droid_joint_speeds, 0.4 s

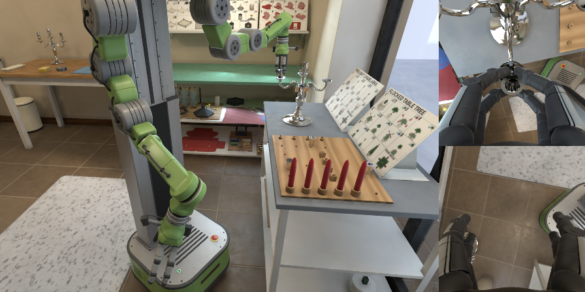R joints 8 -25 50 51 127 102 6, 341 -328 712, -20 -34 -92, -75 66 -8, 126, tips 18 -74 147, 18 74 147, -18 74 147, -18 -74 147. L joints 90 31 50 26 54 -135 73, 97 763 1014, 5 1 -100, 36 -93 1, 4, tips 19 10 146, 18 -10 146, -18 -9 145, -18 10 145. Torso joints 761. Base. Camera 810 -601 1379, -57 66 -49, 76 65 -1

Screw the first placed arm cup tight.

[0.00, -0.02, 0.05, -0.04, 0.01, -0.01, 0.01, 0.00, 0.000, 0.000, 0.000, 0.000, 0.000, 0.000, 0.000, 0.000, 0.000, 0.000, 0.000, 0.000, 0.00, 0.08, -0.30, 0.33, 0.19, -0.24, -1.87, 1.00, 0.000, 0.000, 0.000, 0.000, 0.000, 0.000, 0.000, 0.000, 0.000, 0.000, 0.000, 0.000, -0.002, 0.000, 0.000, 0.000]
